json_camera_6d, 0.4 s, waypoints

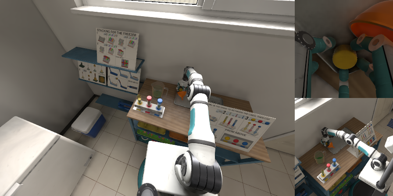R 370 -91 1076, 0 61 79, -95 -24 18, 48, tips 0 -35 146, 29 -9 146, 18 25 146, -18 25 147, -54 -18 147. Base. Camera 819, 0 -61 -79
{"arm": {"position": [0.370, -0.091, 1.076], "rotation": [-0.305, 0.756, -0.579, -0.952, -0.243, 0.184], "gripper": 0.048, "thumb": [0.000, -0.035, 0.146], "index": [0.029, -0.009, 0.146], "middle": [0.018, 0.025, 0.146], "ring": [-0.018, 0.025, 0.147], "little": [-0.054, -0.018, 0.147]}, "base": [0.000, 0.000, 0.000]}

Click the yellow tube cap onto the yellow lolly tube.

{"arm": {"position": [0.370, -0.090, 1.076], "rotation": [-0.305, 0.756, -0.579, -0.952, -0.243, 0.184], "gripper": 0.039, "thumb": [0.000, -0.027, 0.148], "index": [0.029, -0.009, 0.147], "middle": [0.014, 0.020, 0.147], "ring": [-0.014, 0.020, 0.147], "little": [-0.054, -0.018, 0.147]}, "base": [0.000, 0.000, 0.000]}
